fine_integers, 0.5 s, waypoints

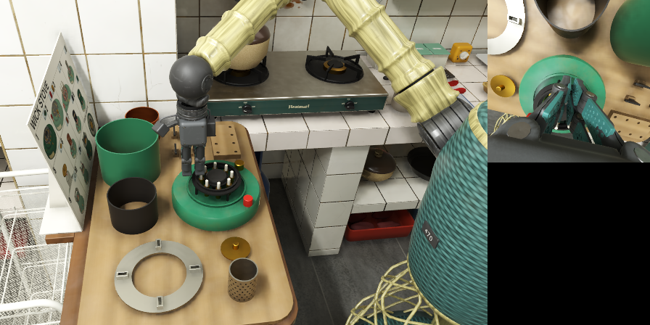R 700 -220 125, 0 0 -100, 0 -100 0, 5. Camera 756 587 800, -16 -76 -63, -98 16 6
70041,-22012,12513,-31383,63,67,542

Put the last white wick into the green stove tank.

70045,-21978,11287,-31391,68,70,1
